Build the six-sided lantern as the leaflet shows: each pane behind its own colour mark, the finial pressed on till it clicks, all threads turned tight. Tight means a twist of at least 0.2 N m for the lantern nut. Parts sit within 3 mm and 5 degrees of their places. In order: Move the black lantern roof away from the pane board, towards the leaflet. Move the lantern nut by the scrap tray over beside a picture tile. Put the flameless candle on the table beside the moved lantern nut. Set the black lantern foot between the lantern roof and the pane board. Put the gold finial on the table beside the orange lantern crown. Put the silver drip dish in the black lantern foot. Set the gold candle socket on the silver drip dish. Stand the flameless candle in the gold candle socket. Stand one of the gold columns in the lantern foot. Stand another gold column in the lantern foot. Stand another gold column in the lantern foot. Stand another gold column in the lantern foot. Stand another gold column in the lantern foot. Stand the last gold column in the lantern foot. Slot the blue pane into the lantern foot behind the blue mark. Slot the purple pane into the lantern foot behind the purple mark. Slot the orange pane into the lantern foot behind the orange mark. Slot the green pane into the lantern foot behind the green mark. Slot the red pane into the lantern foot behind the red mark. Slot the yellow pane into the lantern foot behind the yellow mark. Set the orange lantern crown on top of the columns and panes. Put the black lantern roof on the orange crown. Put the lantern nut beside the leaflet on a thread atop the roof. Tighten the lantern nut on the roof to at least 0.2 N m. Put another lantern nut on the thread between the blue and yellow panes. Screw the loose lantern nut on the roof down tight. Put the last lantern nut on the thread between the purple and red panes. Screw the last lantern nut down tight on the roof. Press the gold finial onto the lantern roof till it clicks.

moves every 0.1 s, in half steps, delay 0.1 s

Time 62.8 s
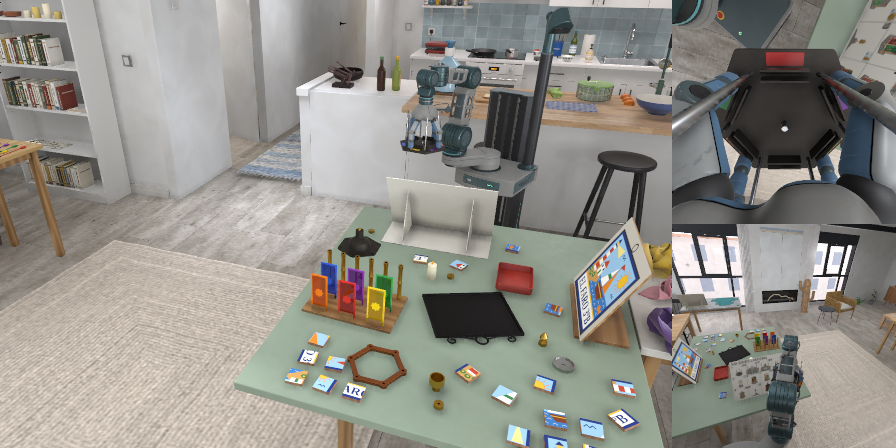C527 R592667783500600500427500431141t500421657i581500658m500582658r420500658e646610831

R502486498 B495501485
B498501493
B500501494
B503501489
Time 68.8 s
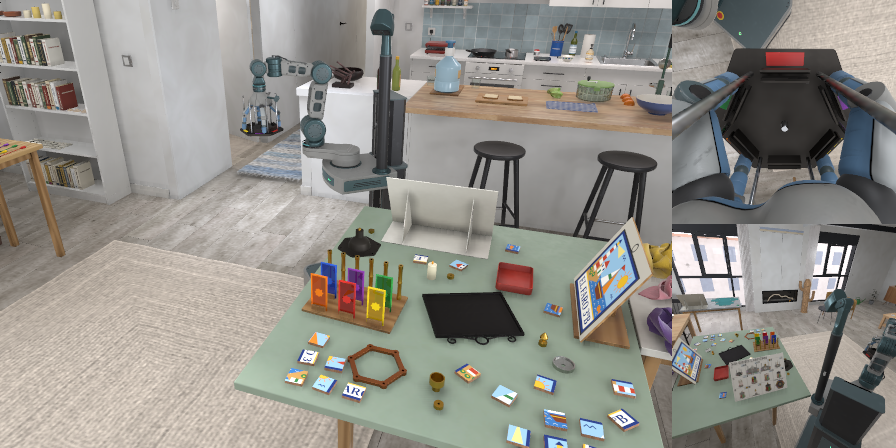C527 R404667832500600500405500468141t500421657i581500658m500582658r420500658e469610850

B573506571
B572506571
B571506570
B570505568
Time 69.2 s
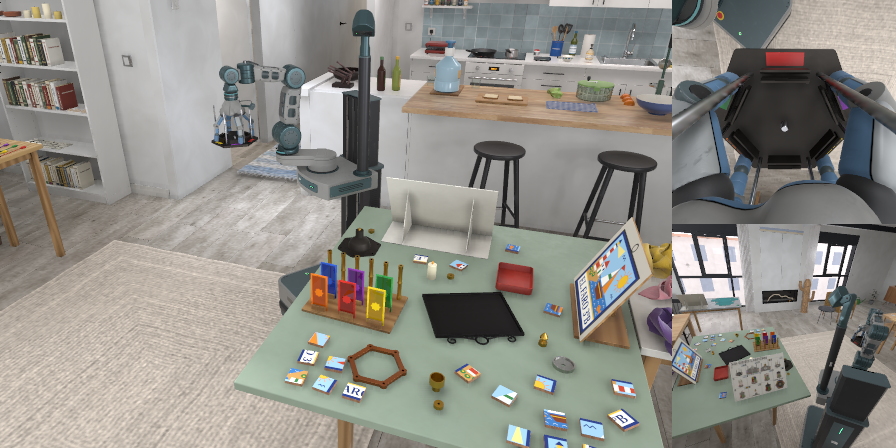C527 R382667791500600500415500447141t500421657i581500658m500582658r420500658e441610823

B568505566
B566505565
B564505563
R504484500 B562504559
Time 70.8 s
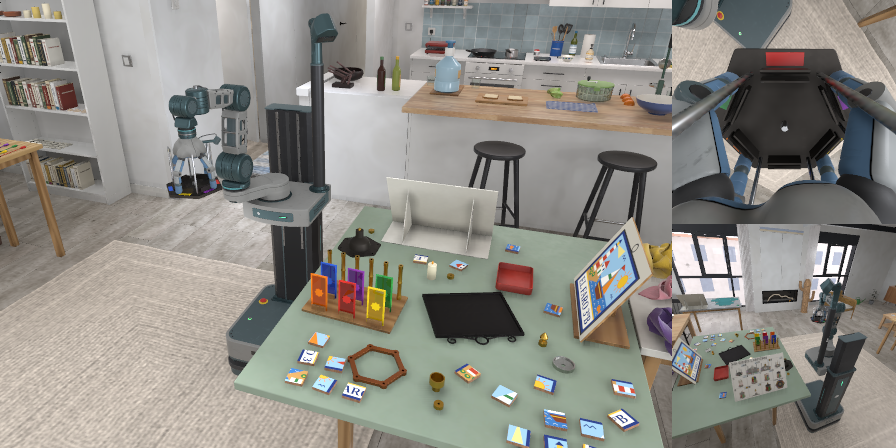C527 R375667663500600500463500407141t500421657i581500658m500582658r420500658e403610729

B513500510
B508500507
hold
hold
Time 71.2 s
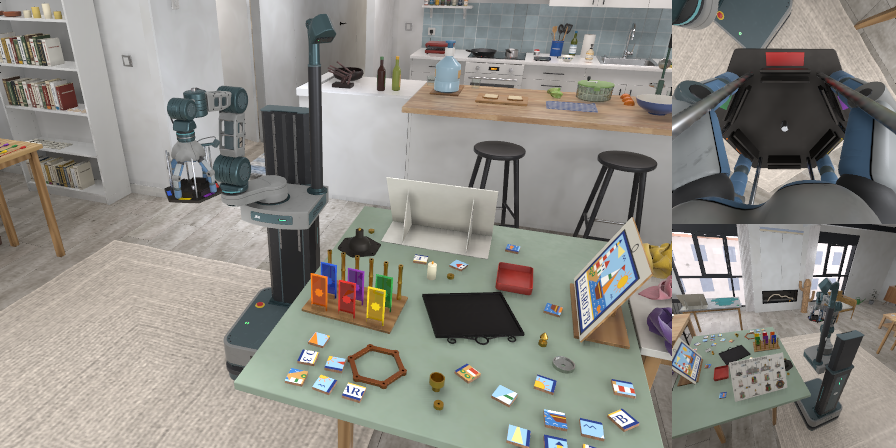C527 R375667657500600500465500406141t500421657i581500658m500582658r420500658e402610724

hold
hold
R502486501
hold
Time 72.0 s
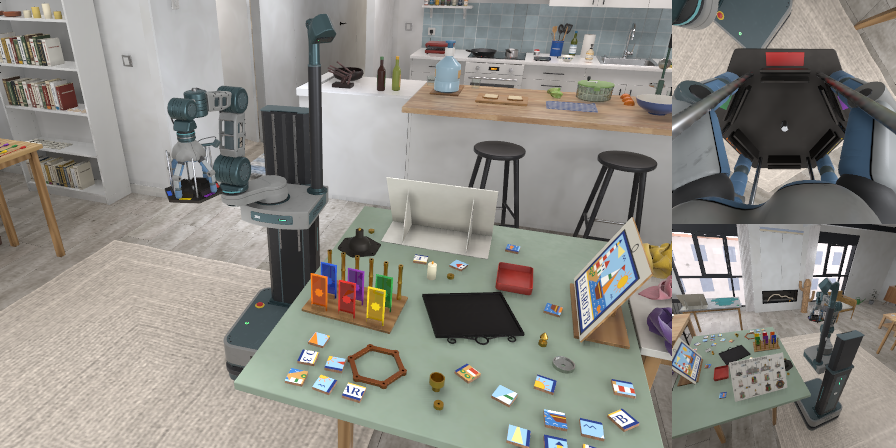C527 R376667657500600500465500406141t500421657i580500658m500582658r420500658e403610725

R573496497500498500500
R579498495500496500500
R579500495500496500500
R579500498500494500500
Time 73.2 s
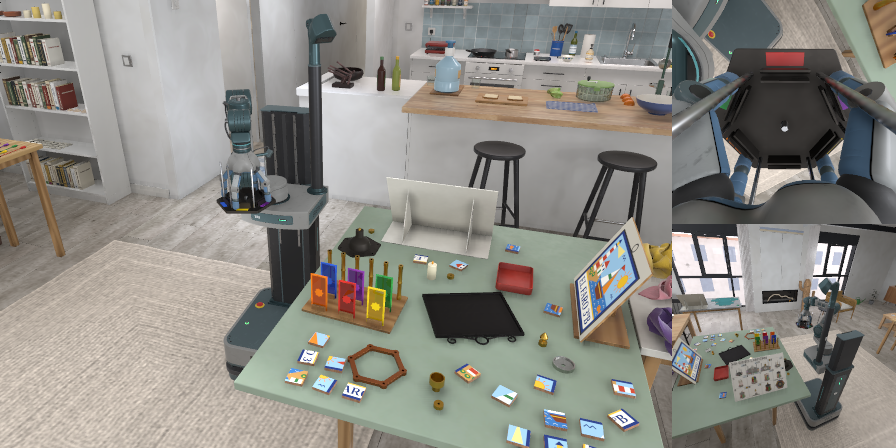C527 R425676654499600500476500403141t500421657i581500658m500582658r420500658e409613724

R580500496498492499500e510496473
R579500495499492497500e516494470
R579500495501492498500
R579500495500490500500
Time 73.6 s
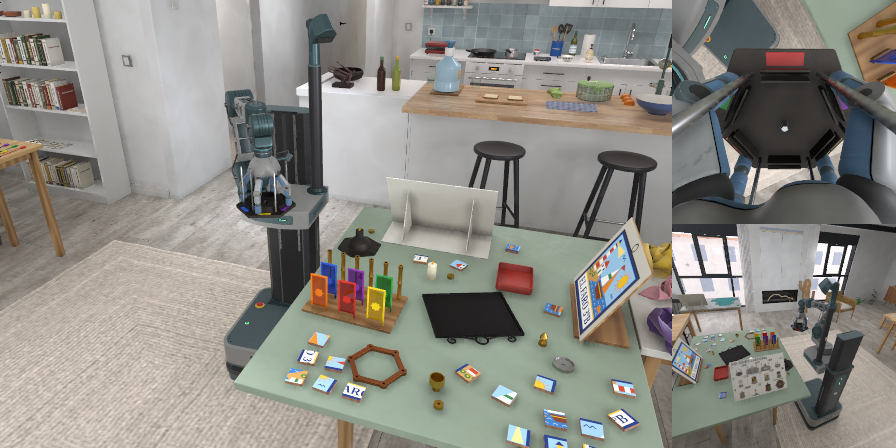C527 R442680653500600500481500402141t500421657i581500658m500582658r420500658e412612717

R579500498498490499500
R580500496499492497500
R579498495499492497500
R577500494498492499500
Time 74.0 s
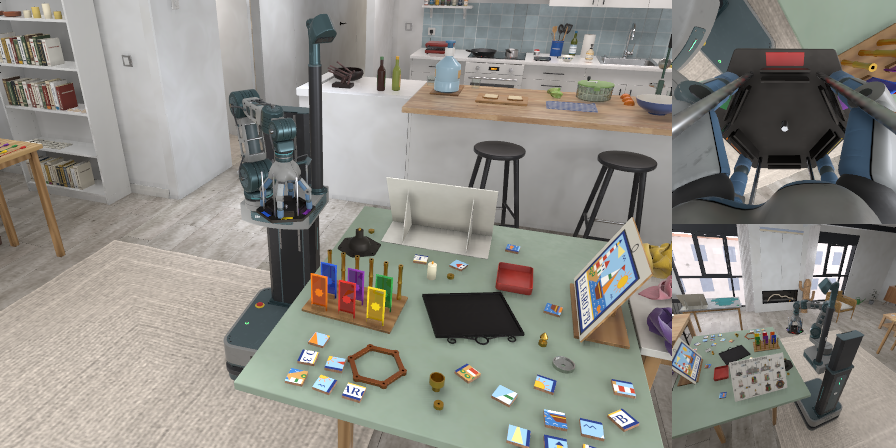C527 R458683652500600500487500401141t500421657i581500658m500582658r420500658e417611712

R578500497500492500500
R579500498500492500500
R579500495498492499500
R579500495498492499500
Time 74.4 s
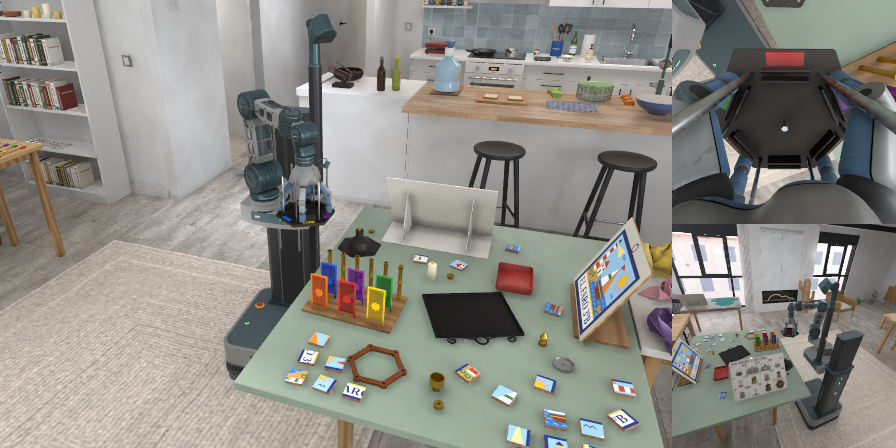C527 R477687650499600500493500400141t500421657i581500658m500582658r420500658e430609702

R578500497499492497500
R578500497499492497500
R578500497498492499500
R579498495498492499500
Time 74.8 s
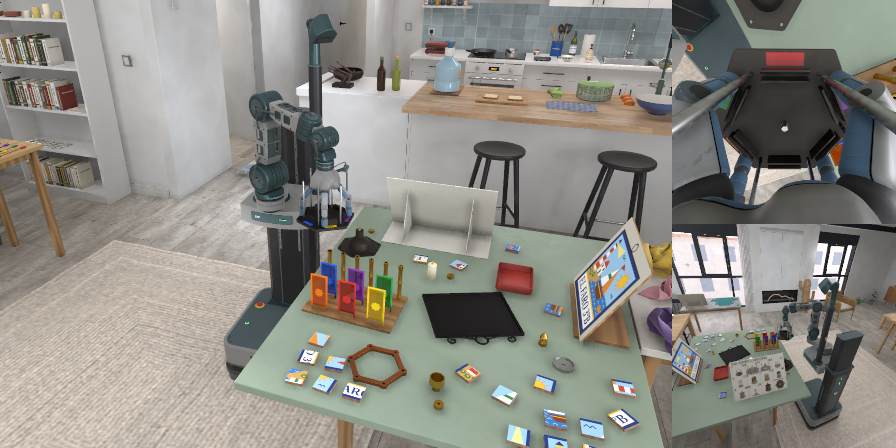C527 R494690649499600500499500400141t500421657i581500658m500582658r420500658e443609695

R579498495498492499500
R577500494498492499500
R576504496498492499500
R575510498499492497500
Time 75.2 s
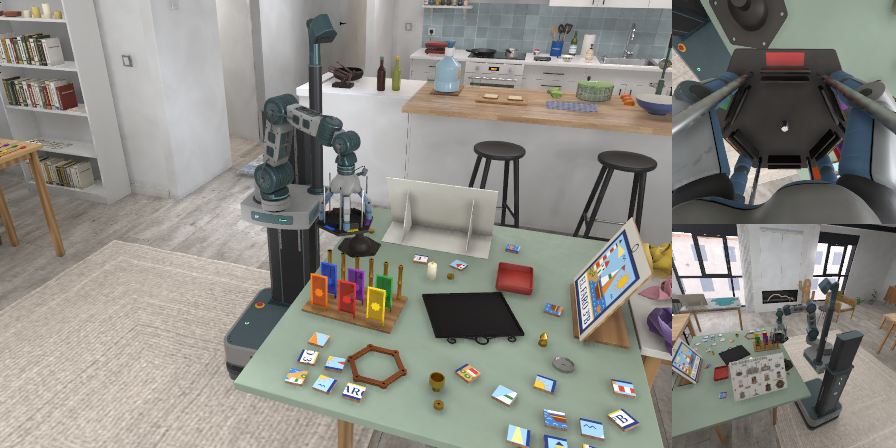C527 R511694648499600500505500400141t500421657i581500658m500582658r420500658e457612690

R570518497499492497500
R564526496498492499500
R557536496498492499500
R552542497498494499500
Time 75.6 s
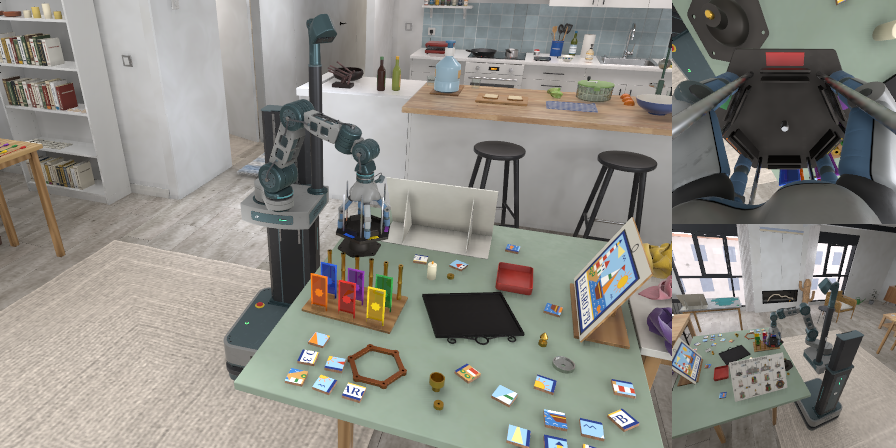C527 R526702647499600501511501401141t500421657i581500658m500582658r420500658e470617685

R546548498498494499500
R540550500498494499500
R535554501499494497500
R529556499
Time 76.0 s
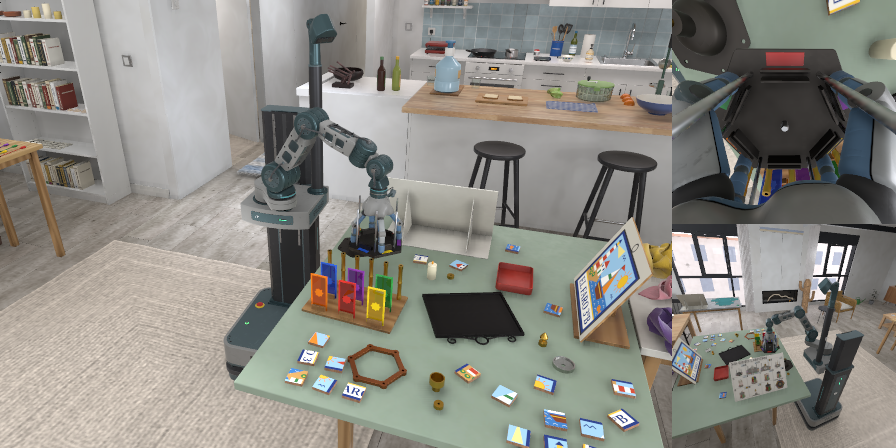C527 R536716646499600501515501401141t500421657i581500658m500582658r420500658e481623681

R523558498498498499500
R517558499
R509552501
R503542499
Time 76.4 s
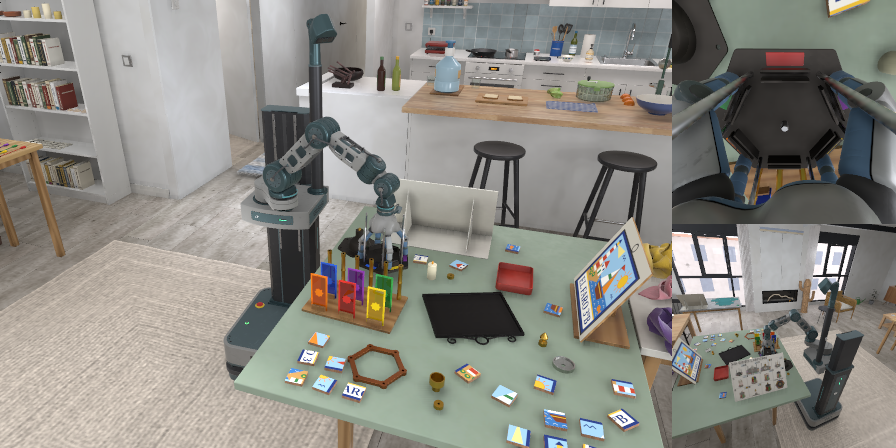C527 R541733646499600501517501401141t500421657i581500658m500582658r420500658e489630678

R498524499
R499508502
R499500502
R498498503
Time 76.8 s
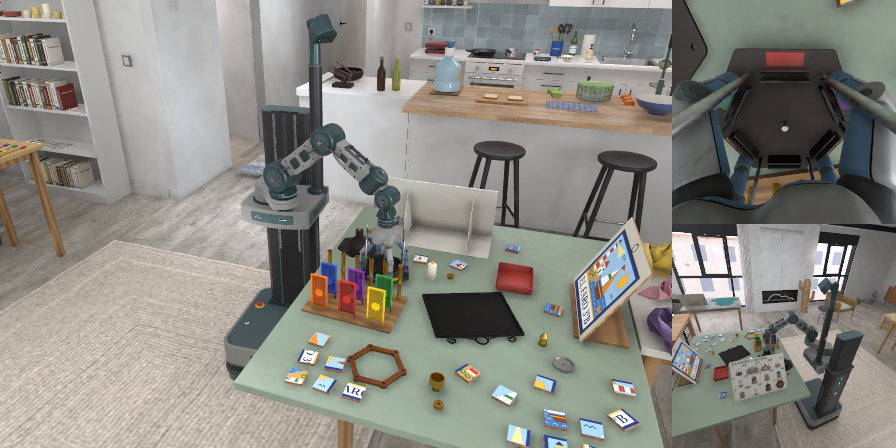C527 R542741645499600500517500401141t500421657i581500658m500582658r420500658e492634676

R497494501
hold
R497488501500500500500
hold
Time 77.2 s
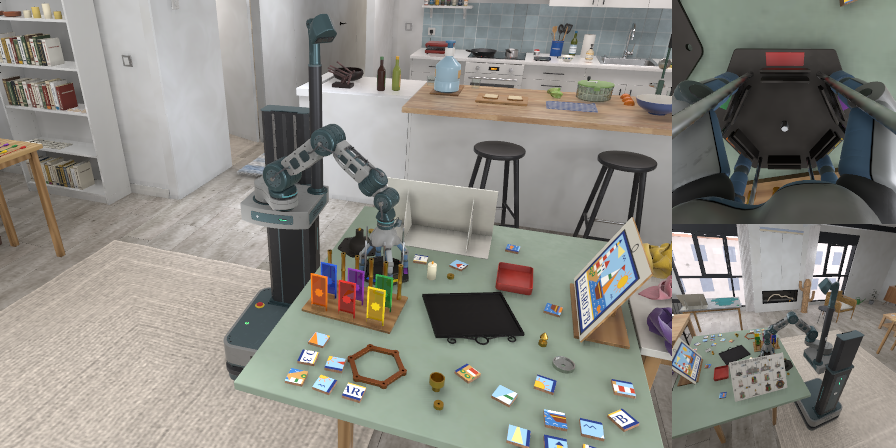C527 R541742646500600500517500401141t500421657i581500658m500582658r420500658e492633676

hold
R499486502
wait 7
Rt500527501i457500500m500457500r542500500
R499498502t500513502i480500503m500479503r520500503
Rt500499500i501500500m500501500r499500500
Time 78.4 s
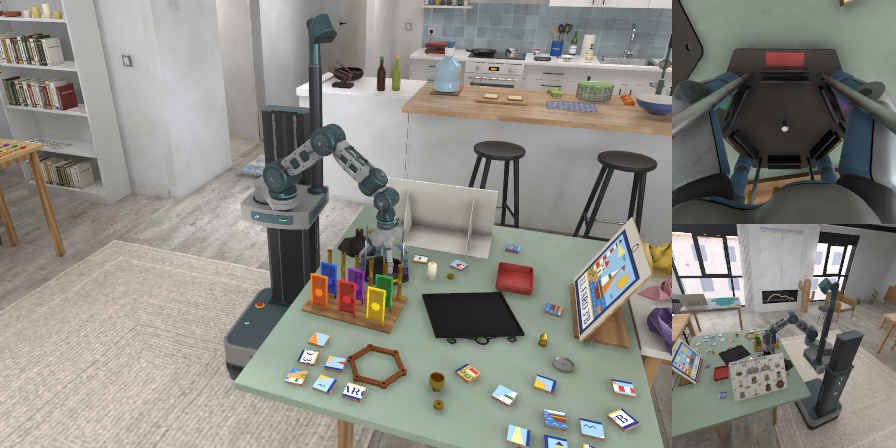C527 R541742646500600499517499401142t500421657i581500658m500582658r419500658e492634676

Rt500498500i502500500m500502500r498500500
Rt500496500i504500500m500504500r496500500
Rt500487500i510500500m500509500r490500500
Rt500489501i510500500m500509500r490500500
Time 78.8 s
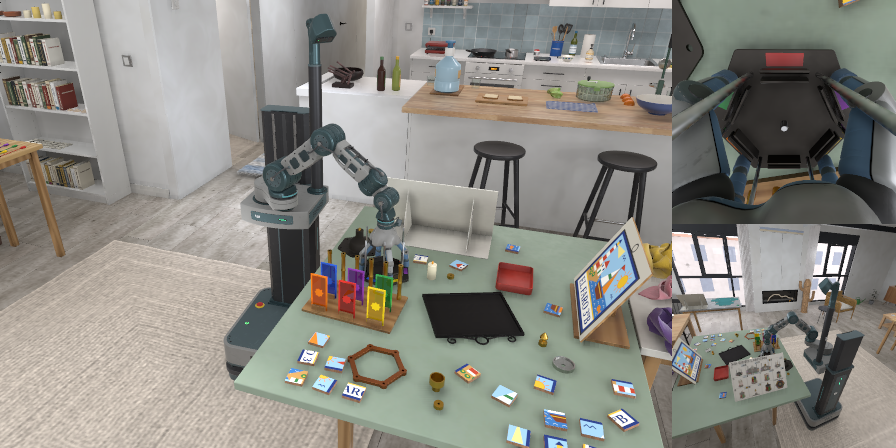C527 R542742646500600500517499401155t500414657i587500658m500588658r413500658e492633676

Rt500492500
R497500501t500499500m500502500r498500500
R497484501
R498460499
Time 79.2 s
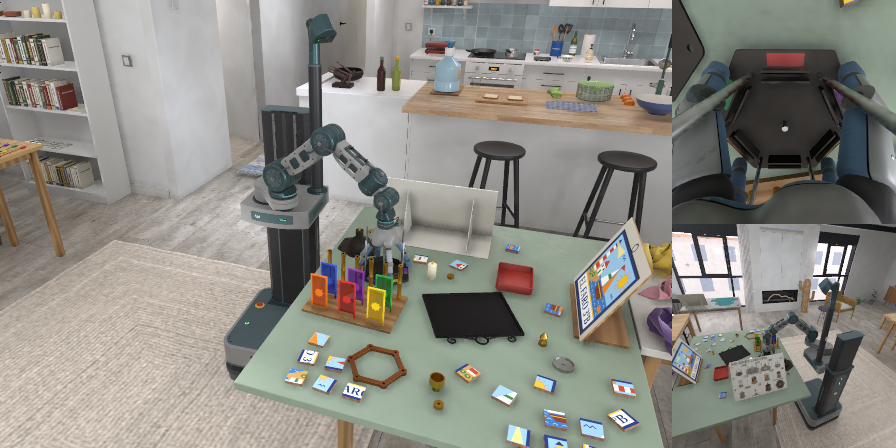C527 R541741646500600500517500401160t500407658i594500658m500594658r406500658e491633677

R498430499
R500406500
R500390500
R500386500
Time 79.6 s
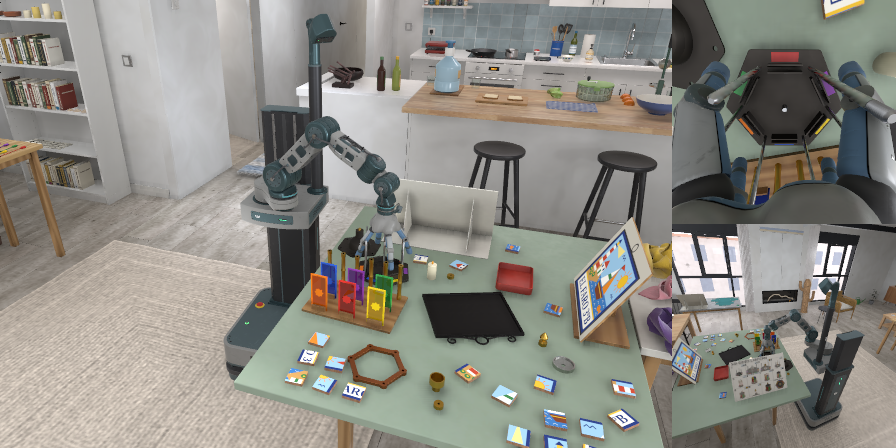C527 R541722646500600499517499401160t500407658i594500658m500594658r406500658e485626680

R500386500
R499388502t500501500i499500500m500499500r501500500
R489392502t500512500i488500500m500488500r512500500
R473400502502504501500
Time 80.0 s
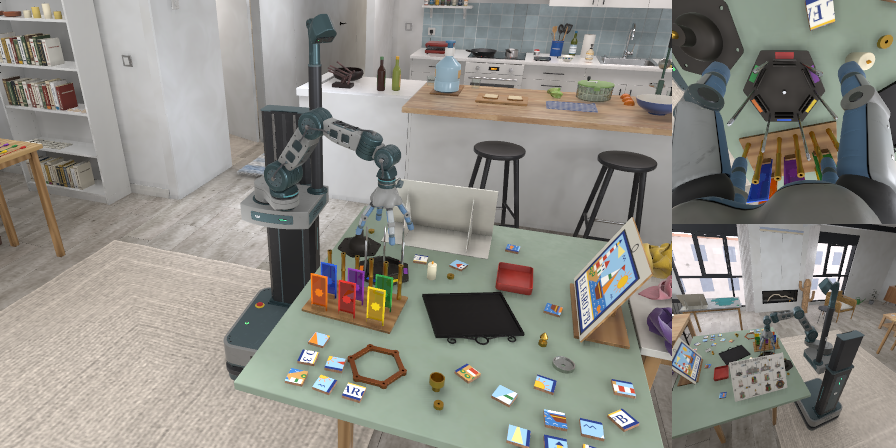C527 R541701646501600499517499401160t500408658i593500658m500593658r407500658e481621683

R445420501502510501500t500511499i490500499m500490499r510500499
R416446501502518501500t500511500i491500499m500490499r509500499
R396470503502524501500t500512500i490500499m500489499r510500499
R389486503501528503500t500512500i489500500m500488500r511500500
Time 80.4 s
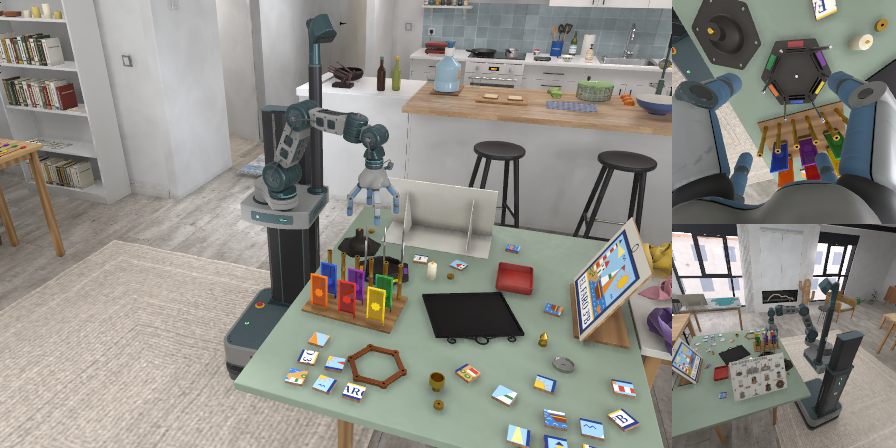C527 R524686646501600500505500400130t500427658i576500658m500576657r424500658e466613688

R387494502501530503500t500511500i489500500m500488500r511500500
R387494502500530500500t500512500i489500500m500487500r512500500
R386494504500530500500t500512500i489500500m500488500r511500500
R386494504502532501500t500512500i489500500m500488500r511500500
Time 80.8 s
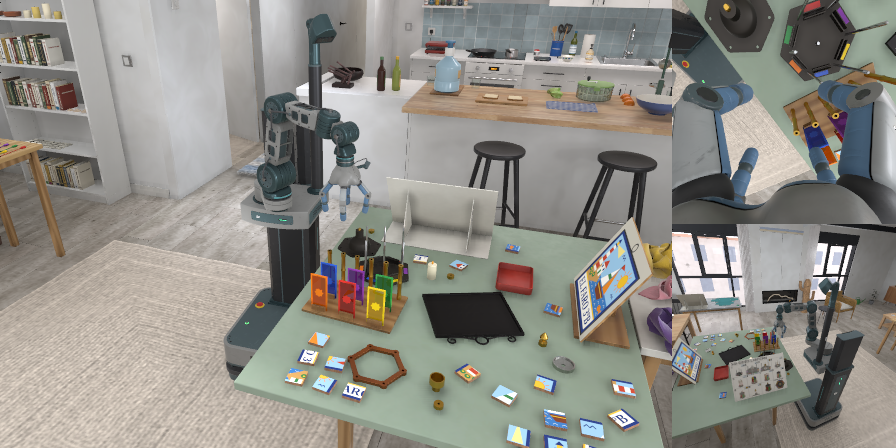C527 R500684647501600499483499401100t500442658i563500658m500561657r437500658e447609696

R387496502502532501500t500512500i489500500m500488500r512500500
R387496502502532501500t500512500i488500500m500488500r512500500
R386494504502532501500t500512500i488500500m500488500r512500500
R388494505501530503500t500513500i488500500m500488500r512500500
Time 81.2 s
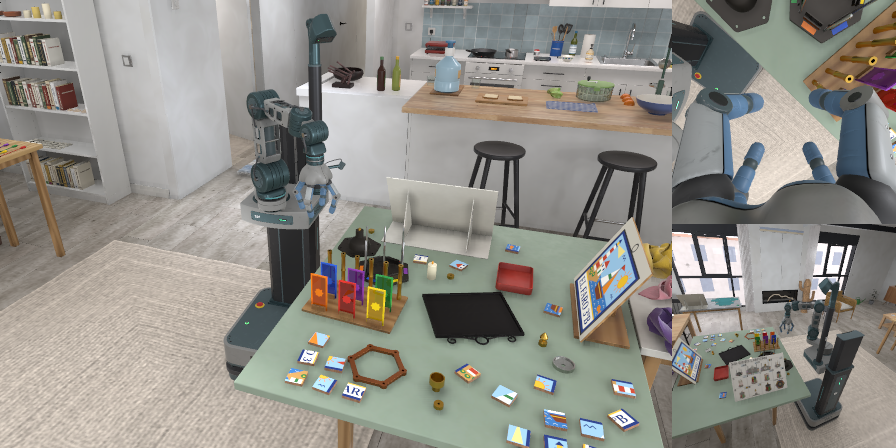C527 R476683648501600499460500408071t500457658i550500658m500547658r451500658e431609705

R388494505501530503500t500513500i487500500m500488500r513500500
R387494502502532501500t500506500i487500500m500488500r513500500e450506537
R387496502502532501500t500506500i487500500m500489500r513500500
R386496504502530501500t500505498i494500498m500495498r505500498
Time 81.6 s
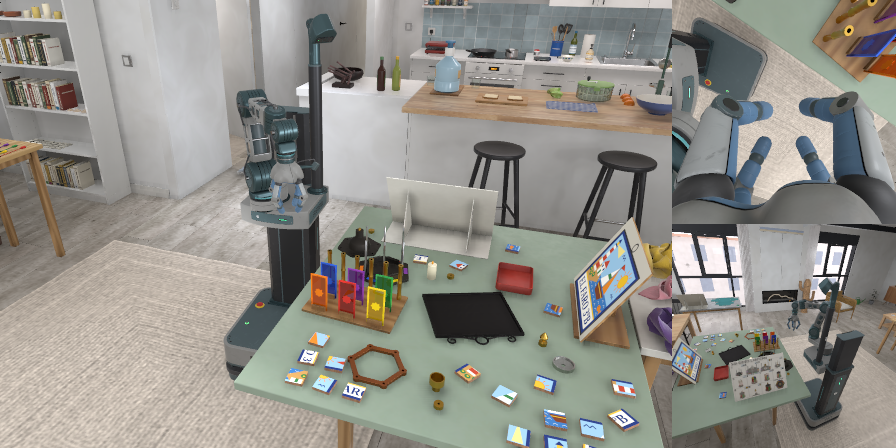C527 R452682648501600500440500420045t500469658i535500658m500533658r466500658e421611714

R388494505501530503500t500514495i484500493m500484493r516500493
R389494503501532503500t500503499i494500498m500495498r506500498
R387496502500532500500t500506498i487500496m500488496r513500496
R387496502500530500500t500493503i504500504m500505504r496500504
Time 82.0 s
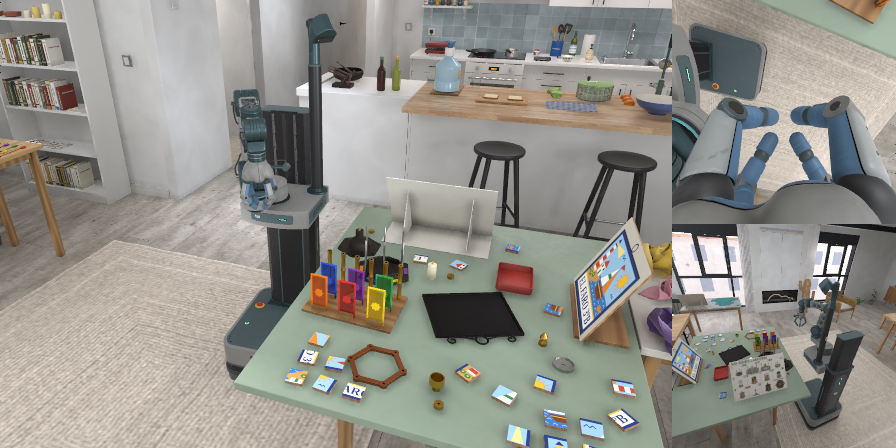C527 R428681649501600500423501436026t500477655i523500654m500523654r477500654e416612721

R387494502501530503500t500499500i500500501m500500501r500500501
R389494503501528503500t500494502i507500503m500507503r493500503
R390496502499524502500
R392496503499518502500m500504502
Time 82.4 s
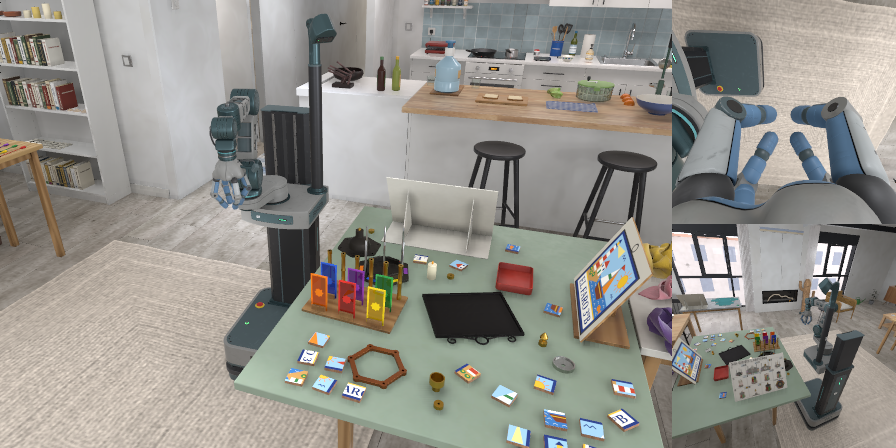C527 R404680650501600500412501453035t500473657i527500657m500527656r474500657e414611721

R406496502501510503500r498500501
R431498501
R460498500
R486498500499500502500
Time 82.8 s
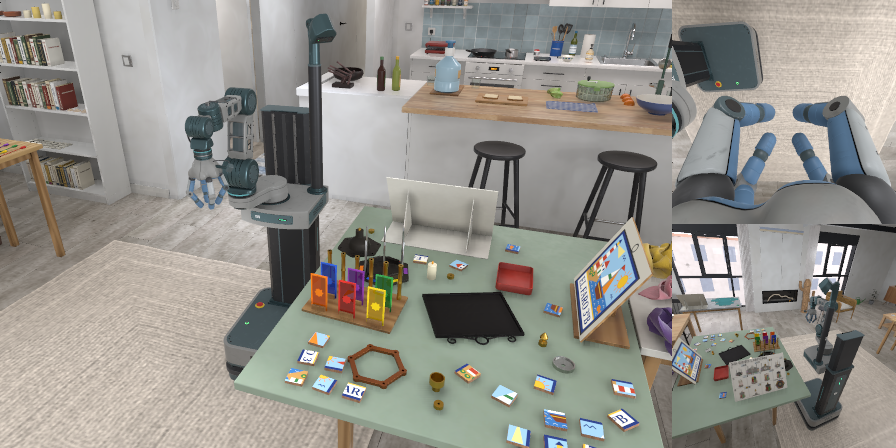C527 R388680650500600500410500457038t500472657i528500657m500529658r472500657e411610719

hold
hold
R501500498500500500500
hold
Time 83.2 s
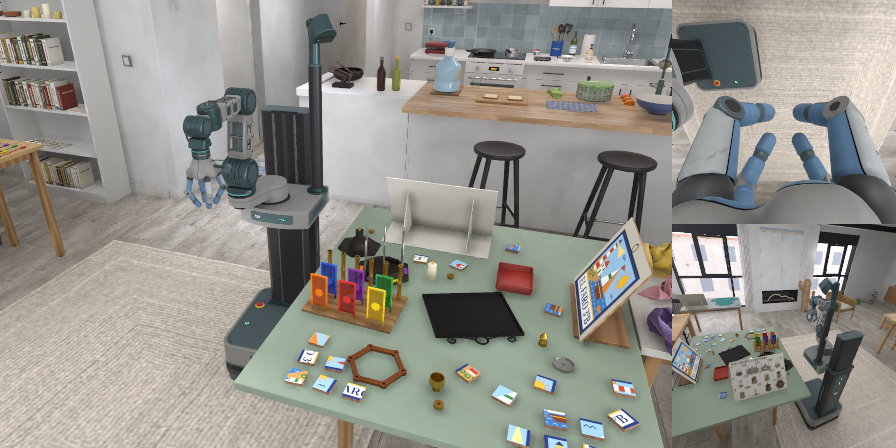C527 R388680650500600500410500457038t500472657i528500657m500529658r472500657e411610719

R500500500
B504500499
B511500498
B518500498
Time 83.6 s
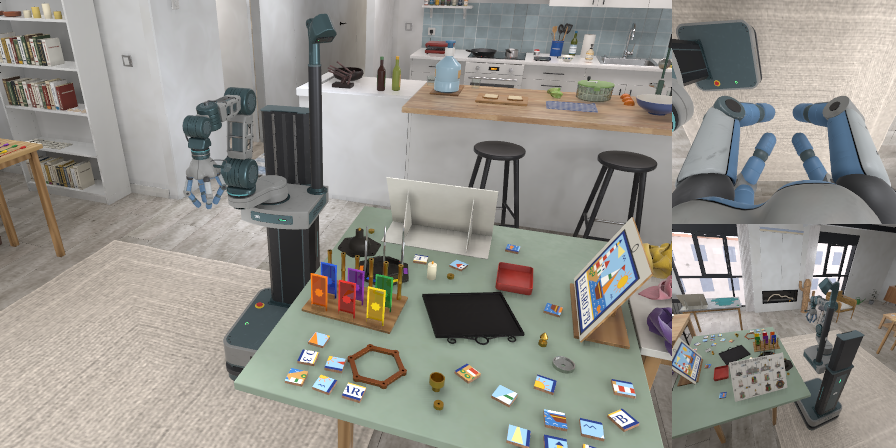C527 R387679649500600500410500457038t500472657i528500657m500529658r472500657e410610717

B524500497
B531500495
B538500494
B543500494
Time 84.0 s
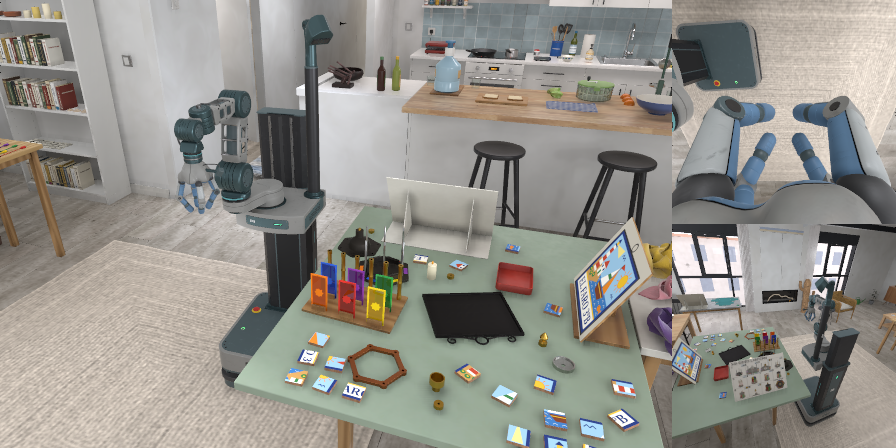C527 R382680636500600500409500459038t500472657i528500657m500529658r472500657e406610704

B548500493
B554499491
B558499491
B562499492
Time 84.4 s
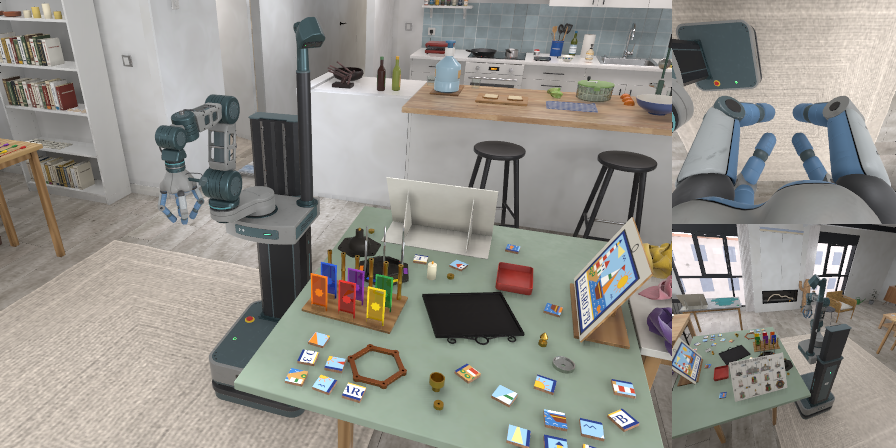C527 R372680615500600500408500461038t500472657i528500657m500529658r472500657e398610683

B565500492
B568499491
B569499489
B570499490
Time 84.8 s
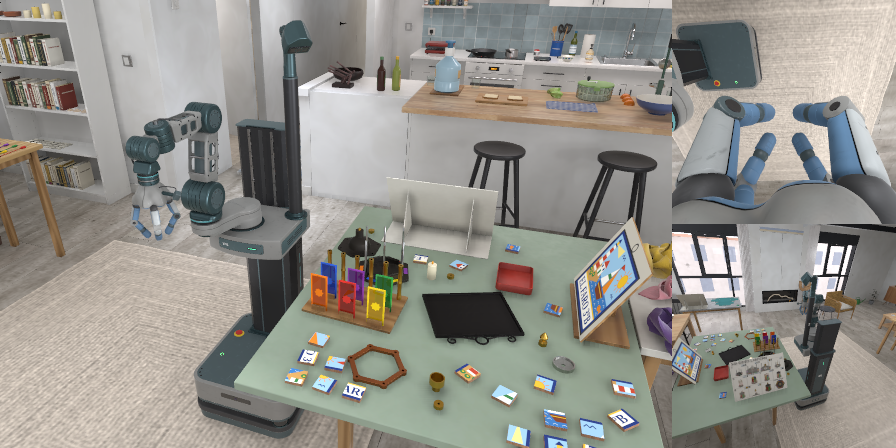C527 R359680589500600500407500464038t500472657i528500657m500529658r472500657e387610656

B571499491
B571499490
B570499491
B568500491
